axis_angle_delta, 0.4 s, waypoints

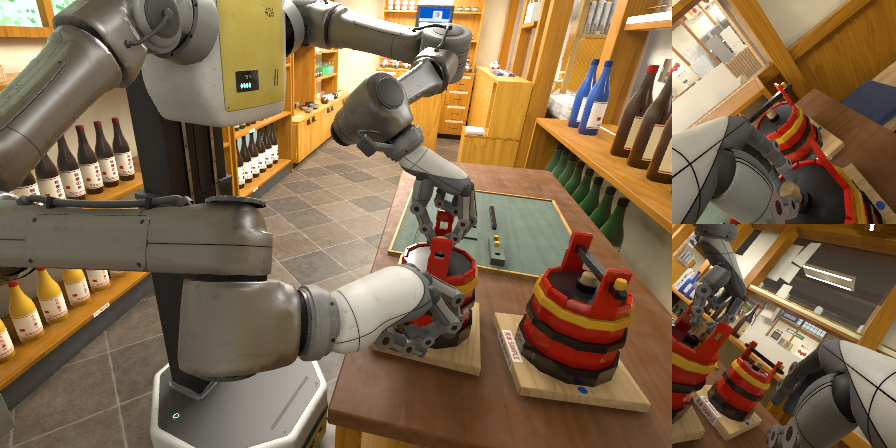R 603 -371 969, 46 47 -75, 53 53 66, 21, tips 16 32 134, 26 69 136, 7 69 136, -11 43 71. L 570 -152 986, 9 0 -100, -99 -12 -9, 10, tips 17 -38 133, 26 -65 135, 6 -63 134, -11 -47 60. Base. Camera 642 -735 1267, -36 83 -43, 91 42 4

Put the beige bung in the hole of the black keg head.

right position: 0.0 0.0 0.0; gripper: 2.1; thumb: 0.0 0.0 0.0; index: 0.0 0.0 0.0; ring: 0.0 0.0 0.0
left position: 0.0 0.2 -0.7; rotation: 0.01 -0.03 -1.00 11.4; gripper: 0.0; thumb: -0.2 -2.2 -0.9; index: -0.3 1.5 -0.6; middle: 0.0 0.9 -0.4; ring: 0.0 0.1 0.0
base: 0.0 0.0 0.0
